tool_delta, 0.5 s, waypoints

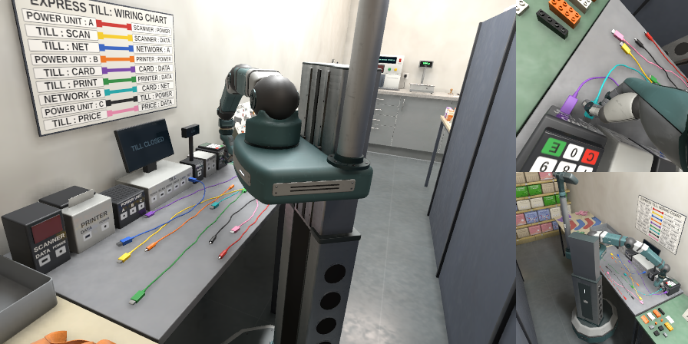R -139 497 1408, -45 86 23, 67 50 -55, 0, tips 49 48 117, 21 46 119, 5 37 70. Base. Camera 1343, 2 36 93, 100 -5 0

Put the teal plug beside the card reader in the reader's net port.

R498498503500500500500t491500502i500496498m500501500
